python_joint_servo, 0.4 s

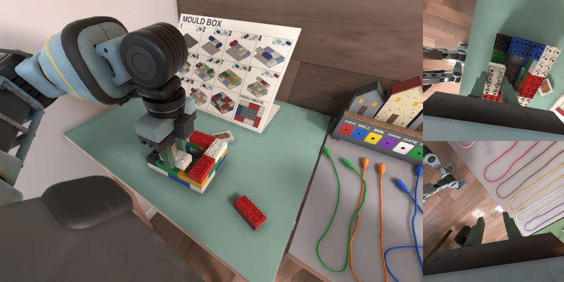R joints 152 79 -91 119 -72 111 -24, 385 -403 155, 0 -1 -100, 92 -39 0, 41. L joints 125 66 -74 134 104 -103 -11, 367 272 82, -1 0 -100, 99 15 -1, 31. Torso joints 320. Base. Head 38 43. Camera 207 50 375, 58 44 -69, 61 -79 0
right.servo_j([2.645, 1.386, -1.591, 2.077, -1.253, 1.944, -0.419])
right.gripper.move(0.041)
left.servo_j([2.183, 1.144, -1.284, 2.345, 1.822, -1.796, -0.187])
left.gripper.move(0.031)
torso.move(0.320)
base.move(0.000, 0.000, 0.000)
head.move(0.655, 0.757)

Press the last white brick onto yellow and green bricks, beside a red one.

left.servo_j([2.150, 1.155, -1.298, 2.361, 1.780, -1.771, -0.193])
left.gripper.move(0.000)
head.move(0.654, 0.757)
